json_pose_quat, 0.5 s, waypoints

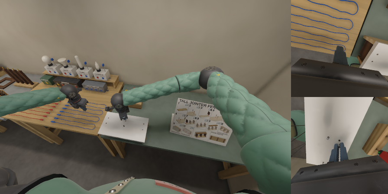R 556 190 180, 9 -1 -100, 92 39 8, 6. L 606 506 183, 9 -1 -100, -11 -99 0, 0. Base. Camera 143 13 863, 67 4 -74, 7 -100 0
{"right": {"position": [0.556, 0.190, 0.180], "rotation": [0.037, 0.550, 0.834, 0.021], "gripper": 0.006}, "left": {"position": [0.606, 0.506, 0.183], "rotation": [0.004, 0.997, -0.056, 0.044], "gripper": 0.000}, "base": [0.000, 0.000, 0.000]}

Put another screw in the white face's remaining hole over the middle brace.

{"right": {"position": [0.557, 0.190, 0.169], "rotation": [0.043, 0.550, 0.834, 0.019], "gripper": 0.000}}
